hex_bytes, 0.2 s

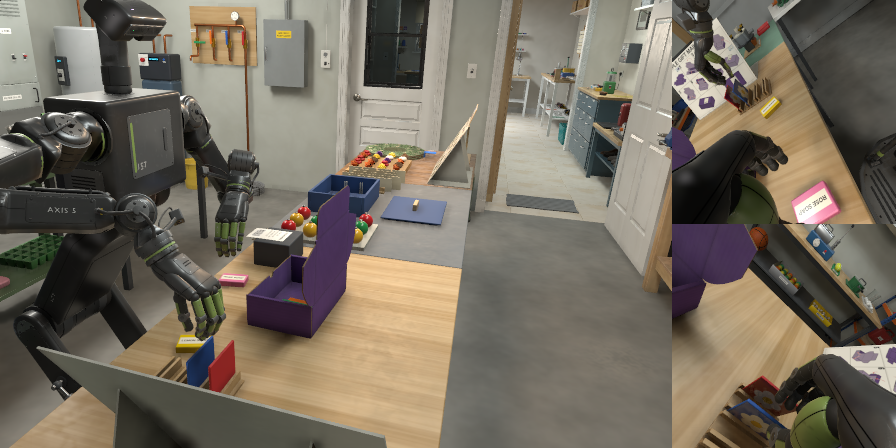R -228 484 782, -2 100 -6, 97 1 -23, 23, tips 15 28 124, 21 66 126, 4 66 125, -12 66 121, -28 69 109. L -265 510 1215, 0 100 0, 10 0 100, 68, tips 15 -5 125, 21 -88 126, 4 -88 125, -12 -89 121, -27 -89 109. Base. Camera 617, 1 34 94, 100 -3 0

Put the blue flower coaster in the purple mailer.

7EB7F67FD7FC7FB81BC228008008008008008008008008008008008008008008008048027FF80080080049C800800800800800800800800800800800800800800800800800800
